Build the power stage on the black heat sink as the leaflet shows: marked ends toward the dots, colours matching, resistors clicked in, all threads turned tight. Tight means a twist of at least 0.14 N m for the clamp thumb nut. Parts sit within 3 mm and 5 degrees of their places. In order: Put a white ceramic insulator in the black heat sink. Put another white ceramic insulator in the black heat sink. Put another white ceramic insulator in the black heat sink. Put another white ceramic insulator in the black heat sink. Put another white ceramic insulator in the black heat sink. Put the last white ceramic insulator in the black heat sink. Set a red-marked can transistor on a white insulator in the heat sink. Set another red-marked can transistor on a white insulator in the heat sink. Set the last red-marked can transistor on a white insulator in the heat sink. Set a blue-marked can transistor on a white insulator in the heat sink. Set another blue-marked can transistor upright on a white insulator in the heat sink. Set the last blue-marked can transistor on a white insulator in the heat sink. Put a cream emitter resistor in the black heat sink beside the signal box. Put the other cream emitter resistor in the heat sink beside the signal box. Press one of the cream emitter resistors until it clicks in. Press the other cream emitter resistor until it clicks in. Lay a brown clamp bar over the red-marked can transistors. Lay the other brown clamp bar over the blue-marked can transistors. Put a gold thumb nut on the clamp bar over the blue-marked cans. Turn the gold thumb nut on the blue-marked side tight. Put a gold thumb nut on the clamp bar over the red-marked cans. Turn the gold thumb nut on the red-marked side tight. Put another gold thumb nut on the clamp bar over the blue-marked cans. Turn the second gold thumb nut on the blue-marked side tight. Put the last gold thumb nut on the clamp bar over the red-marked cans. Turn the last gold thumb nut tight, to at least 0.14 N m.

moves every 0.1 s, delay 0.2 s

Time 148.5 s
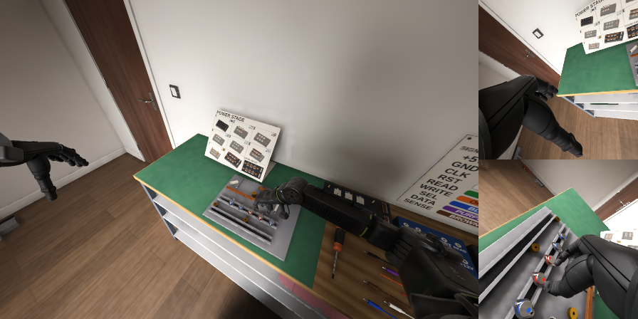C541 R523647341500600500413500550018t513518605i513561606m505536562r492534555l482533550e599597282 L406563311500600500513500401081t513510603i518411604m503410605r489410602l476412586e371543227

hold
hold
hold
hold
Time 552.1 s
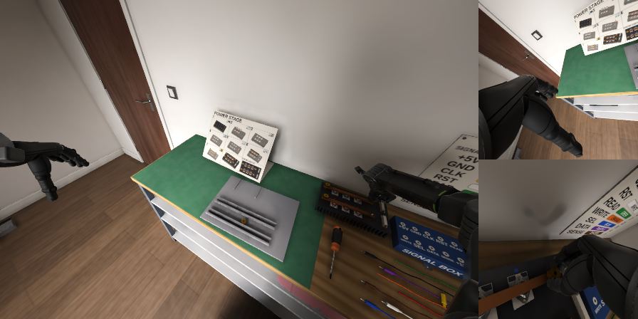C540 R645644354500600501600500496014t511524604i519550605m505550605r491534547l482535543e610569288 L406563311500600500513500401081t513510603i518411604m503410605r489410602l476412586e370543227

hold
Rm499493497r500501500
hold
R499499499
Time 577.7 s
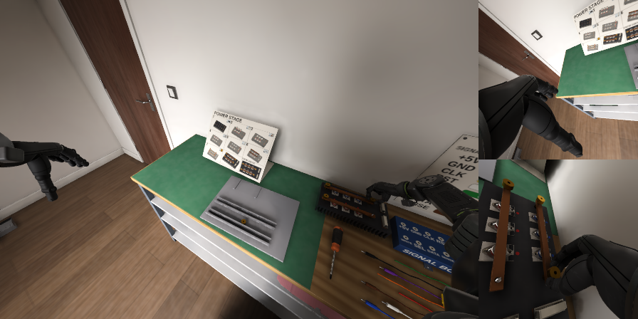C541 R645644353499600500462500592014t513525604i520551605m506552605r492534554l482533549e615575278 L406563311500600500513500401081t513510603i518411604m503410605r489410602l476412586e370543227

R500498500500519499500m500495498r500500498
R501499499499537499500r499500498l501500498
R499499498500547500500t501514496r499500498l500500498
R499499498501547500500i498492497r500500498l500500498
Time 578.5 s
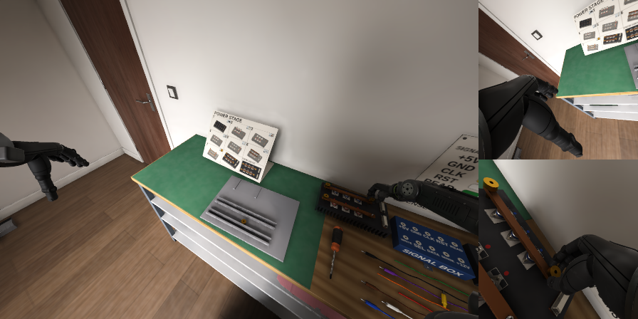C541 R645644353500600499532502595012t511526604i521550605m505552605r492534549l482533545e622565267 L406563311500600499513499401081t513510603i518411604m503410605r489410602l476412586e370543227

R500498500502556499500t504512497m500494498r500501498l500501499
R500498501501562499500
R500498501501566498500
R500498500500567498500
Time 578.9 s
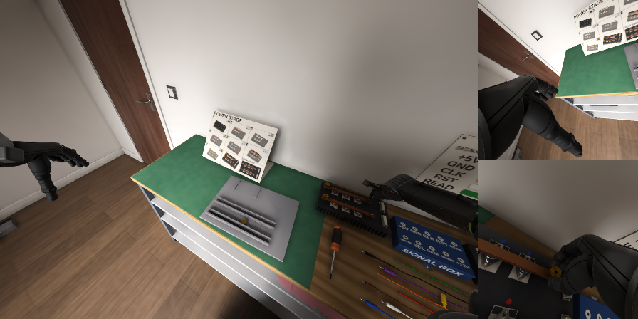C540 R645644354499600500581501559013t511526604i521550605m505552605r492535548l482534544e620567271 L406563311500600500513500401081t513510603i518411604m503410605r489410602l476412586e370543227

R499498500500567499500t506514496r500501499l500501499e463519550
R498499499499564500500
R498498500499548500500e458508547
R497498499499528500500
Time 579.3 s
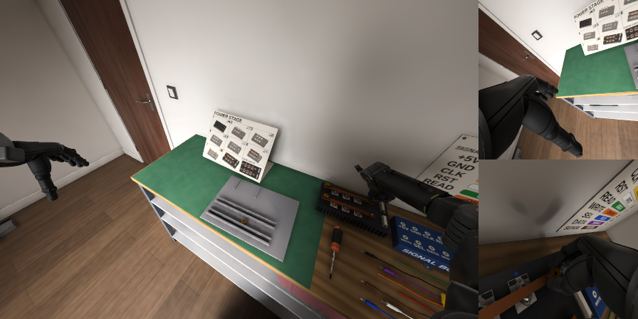C540 R645644354500600501599500487013t510525605i521548605m505551605r492536547l482535543e610574286 L406563311500600500513500401081t513510603i518411604m503410605r489410602l476412586e370543227

R498498499
hold
hold
hold
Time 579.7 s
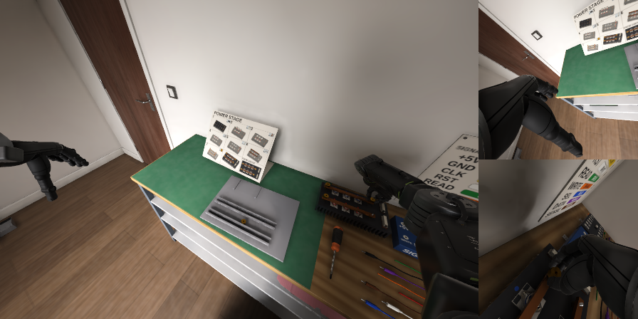C541 R645644354501600500593500464012t511526604i521549605m505552605r492536547l482535542e603574293 L406563311500600500513500401081t513510603i518411604m503410605r489410602l476412586e370543227

R499499499500499500500t504508498i498496499m500496498
R499499500500496500500t501501500i500499500m500499500
R499499499500486501500t500499500i500501500m500501500
R499499499500473501500t500498500i500501500m500501500
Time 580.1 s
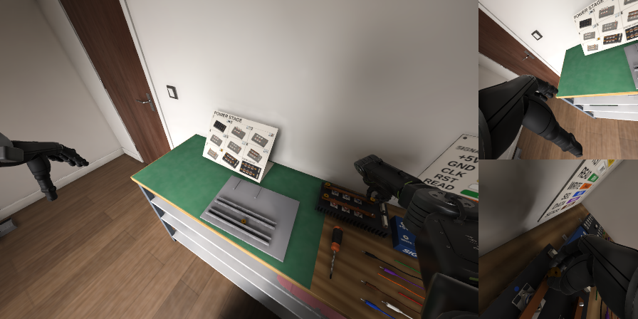C541 R645644354501600500594499465014t511526605i520550606m505553605r492536547l482535542e604574292 L406563311500600500513500401081t513510603i518411604m503410605r489410602l476412586e370543227

R499500499500455501500t500498500i500502500m500502500
R499500498500441501500t500497500i500503500
R499499497500433501500t500496500i500506500m500504500r500499502l500500501
R499499496500431500500t501497500m500502500r500499503l500499504
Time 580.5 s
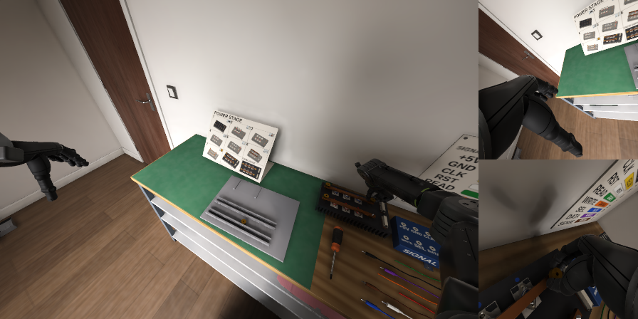C541 R645644354501600501600499508018t511523605i521552605m505556606r492536547l482535542e614571281 L406563311500600499513499401081t513510603i518411604m503410605r489410602l476412586e370543226

R499499496500433500500r500498506
R499499497500437501500t501500500i499502500r500500504l501499505
R500499498500443501500r500500502
R502498499501451500500r500500502l500499503
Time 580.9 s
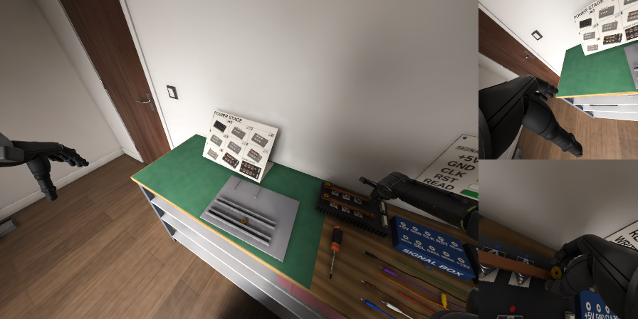C540 R644644354499600499565501576025t512520605i520557605m505558606r492534552l482534547e621566269 L406563311500600500513500401081t513510603i518411604m503410605r489410602l476412586e370543227

R503497500502456500500
R502497501502458500500
R501497501502454500500r500500502
R501498500502448500500
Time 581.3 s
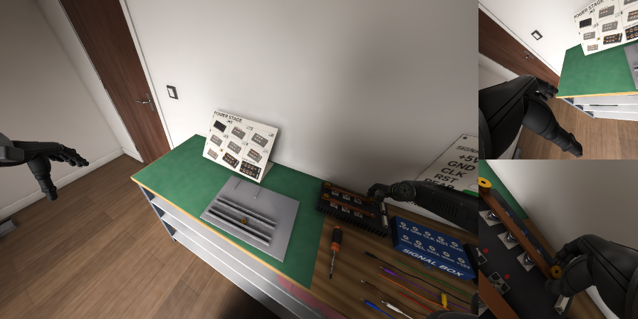C541 R645644353499600498515502599025t512521605i520558605m505558606r492534554l482533549e622566268 L406563311500600500513500401081t513510603i518411604m503410605r489410602l476412586e370543227

R499498500502454501500
R497499499503470501500
hold
R498499498501495500500
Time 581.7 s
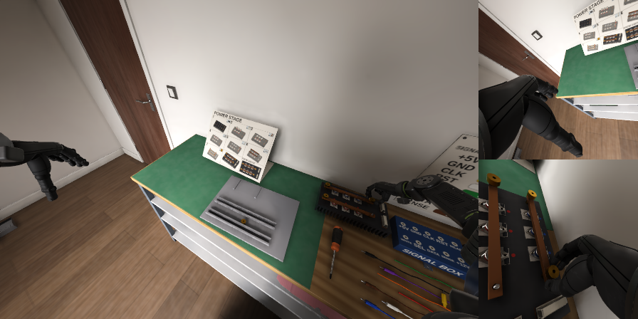C541 R645644354499600500466500594025t512521605i520558605m505558606r492534555l482533550e615574276 L406563311500600500513500401081t513510603i518411604m503410605r489410602l476412586e370543227

hold
hold
hold
Rt500504500i500497500m500496500
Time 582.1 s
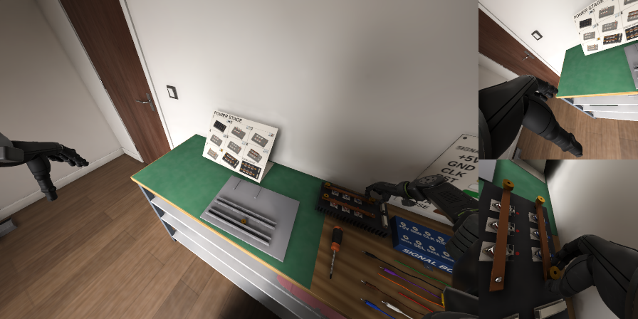C540 R645644354499600501462499592025t512521605i520558605m505558606r492534555l482533550e615575278 L406563311500600500513500401081t513510603i518411604m503410605r489410602l476412586e370543227

Rt500506500i500495500m500494500
Ri500495500m500494500
Rt500501500i500494500m500494500
Ri500494500m500494500
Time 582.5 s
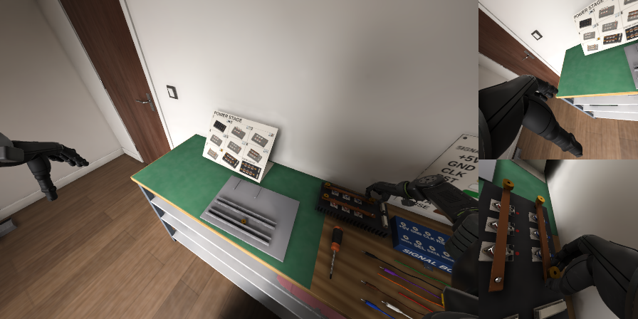C541 R645644354499600500462499592017t512524605i520554606m505552606r492534555l482533550e615575278 L406563311500600500513500401081t513510603i518411604m503410605r489410602l476412586e370543227

Rt501504499i500498499m500498499
Rt501510497i500498498m500497497r500500499
Rt502516496i499496498m500495497r500500497l501501498
R500499498500503500500t502516495i499494498m500494497
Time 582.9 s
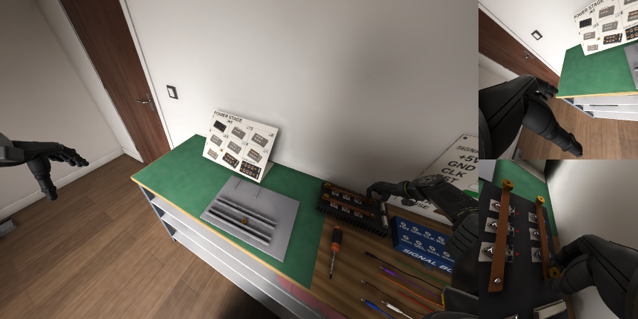C541 R645644354499600500462499592015t512524605i520552605m505550606r492534555l482533550e615575277 L406563311500600499513499401081t513510603i518411604m503410605r489410602l476412586e370543227

R500498499499519500500
R500499499499537499500r499500498l500500498
R499499499500547499500t501514496r499500498
R498498498502547500500r500500498l500500498
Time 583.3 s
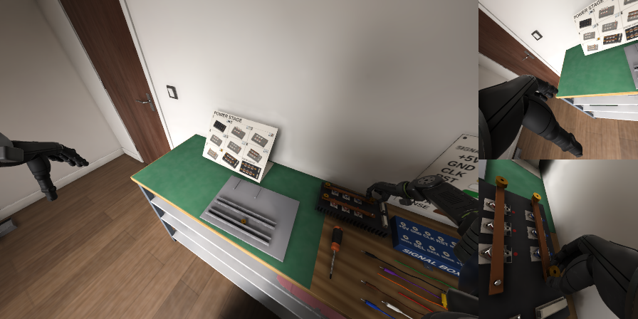C541 R645644354500600498479502598013t513526604i520552605m505550605r492534552l482533547e618572273 L406563311500600500513500401081t513510603i518411604m503410605r489410602l476412586e370543227

R497498499502544501500
R497499500502544501500t502513496i498492498r500501498l500501498
R498499500502546501500
R499498500502550500500
